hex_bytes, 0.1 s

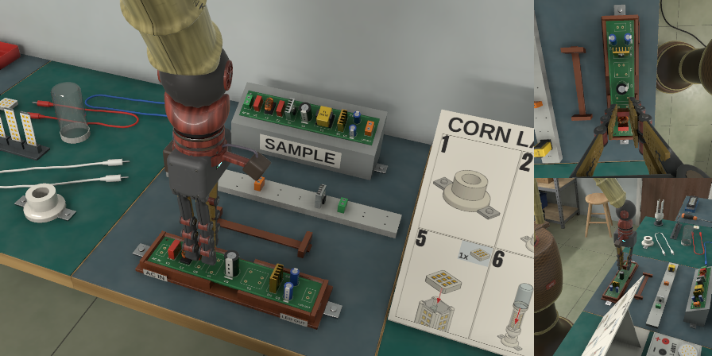R -76 595 585, 0 100 0, -34 0 -94, 23. Camera 1520, 1 63 78, 100 -2 0

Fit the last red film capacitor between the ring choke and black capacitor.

7FE802819800800800DA5
